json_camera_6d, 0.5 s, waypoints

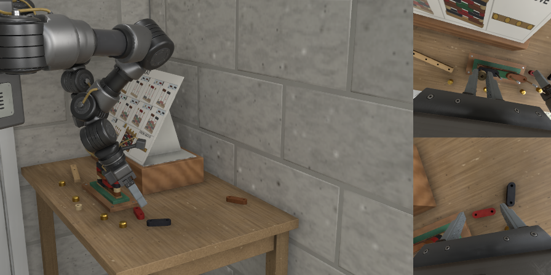R -190 162 1426, 44 80 40, 37 24 -90, 79. L -335 22 1595, 21 90 38, 54 22 -82, 19. Camera 589, -1 -96 -26
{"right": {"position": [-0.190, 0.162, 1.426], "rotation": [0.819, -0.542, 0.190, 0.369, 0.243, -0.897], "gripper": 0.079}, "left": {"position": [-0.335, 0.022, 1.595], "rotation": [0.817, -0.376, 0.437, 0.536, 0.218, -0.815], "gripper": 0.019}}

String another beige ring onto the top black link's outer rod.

{"right": {"position": [-0.191, 0.198, 1.436], "rotation": [0.819, -0.542, 0.190, 0.369, 0.243, -0.897], "gripper": 0.079}, "left": {"position": [-0.334, 0.057, 1.604], "rotation": [0.817, -0.376, 0.437, 0.536, 0.218, -0.816], "gripper": 0.009}}
